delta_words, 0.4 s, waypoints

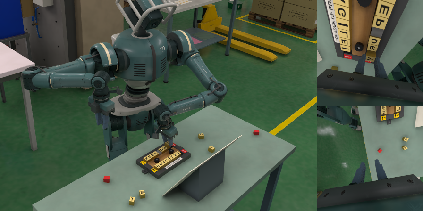R -189 902 1311, 1 100 0, 77 0 -64, 28. L 108 1106 1473, 19 96 22, -72 -1 69, 25. Base. Camera 1163, 3 52 85, 100 -6 0

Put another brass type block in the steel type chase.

R right 0 tipaway 0 L left 2 down 7 near 1 ccw 1 close 9 B500500500
